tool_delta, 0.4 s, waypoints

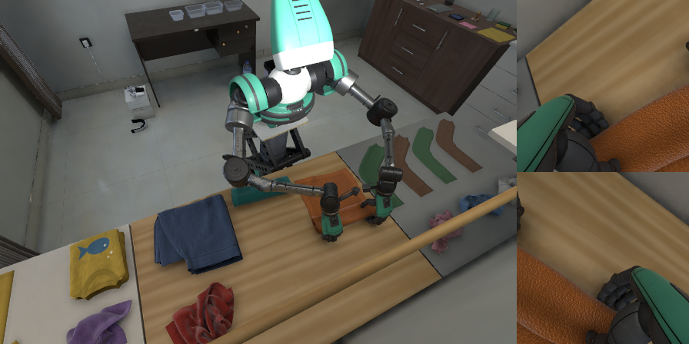R 292 913 421, -4 93 35, 34 34 -88, 42, tips 15 18 124, 21 75 125, 4 76 125, -13 76 122, -28 78 109. L 461 912 480, -21 94 28, -33 -34 88, 42, tips 15 -18 124, 21 -75 125, 4 -75 125, -13 -76 122, -28 -78 109. Base. Camera 1738, 1 80 61, 100 -1 0

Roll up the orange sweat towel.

R500500501500500500492t500505500i500496500m500495500r500495500l500495500 L500500501500500500492t500495500i500505500m500505500r500505500l500506500 B500500500
